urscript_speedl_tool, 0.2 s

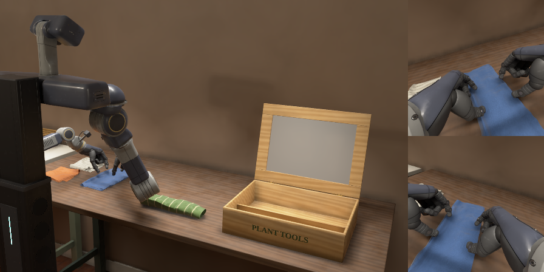R -386 668 1878, -40 89 21, 46 -1 89, 28, tips 15 17 124, 15 77 126, 6 43 74, -10 41 66, -22 39 60. L -472 669 1919, 41 89 -20, -46 1 -89, 29, tips 15 -16 125, 15 -77 126, 7 -43 74, -10 -40 66, -21 -39 60. Base. Camera 1538, 1 25 97, 100 -2 0

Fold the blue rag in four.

speedl(in_tool([-0.021, 0.009, 0.053, 0.00, 0.00, 0.00]), a=5) # right
rq_move(179) # right
set_thumb([0.000, 0.000, 0.000]) # right
set_index([0.000, 0.000, 0.000]) # right
set_middle([0.000, 0.000, 0.000]) # right
set_ring([0.000, 0.000, 0.000]) # right
set_little([0.000, 0.000, 0.000]) # right
speedl(in_tool([-0.022, -0.001, 0.051, -0.01, 0.01, 0.00]), a=5) # left
rq_move(178) # left
set_thumb([0.000, 0.000, 0.000]) # left
set_index([0.000, 0.000, 0.000]) # left
set_middle([0.000, 0.000, 0.000]) # left
set_ring([0.000, 0.000, 0.000]) # left
set_little([0.000, 0.000, 0.000]) # left
set_base([0.000, 0.000, 0.00])
